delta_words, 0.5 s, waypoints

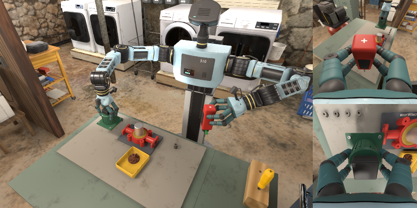R -272 615 732, 0 100 -1, 86 0 -51, 55, tips 19 -35 130, 19 37 131, -19 36 131, -19 -35 131. L 209 470 543, -90 44 2, 3 1 100, 35, tips 18 24 130, 19 -27 131, -19 -27 131, -19 24 131. Base. Camera 766, -1 60 80, 100 2 0

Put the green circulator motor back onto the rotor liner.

R right 108 up 54 near 34 close 15t500532490i500451478m500452479r500549477 L right 2 up 1 tipaway 0 close 15t500470486i501547472m501546473r501456473 B500500500
